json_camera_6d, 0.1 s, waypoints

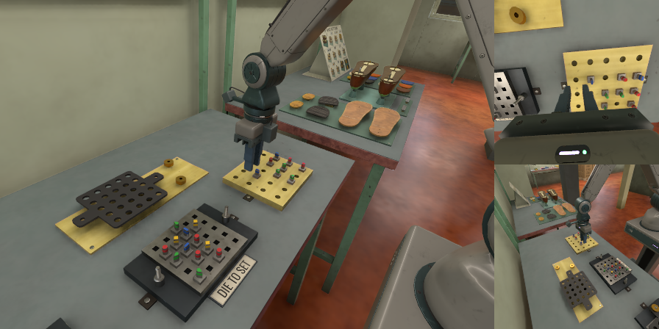R 13 -4 677, -10 83 55, 54 -42 73, 22. Base. Camera 448, 9 -83 -55
{"arm": {"position": [0.013, -0.004, 0.677], "rotation": [-0.837, -0.364, 0.408, 0.539, -0.419, 0.731], "gripper": 0.022}, "base": [0.000, 0.000, 0.000]}

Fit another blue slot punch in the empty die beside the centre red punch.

{"arm": {"position": [0.027, 0.009, 0.721], "rotation": [-0.837, -0.366, 0.407, 0.539, -0.419, 0.730], "gripper": 0.022}, "base": [0.000, 0.000, 0.001]}
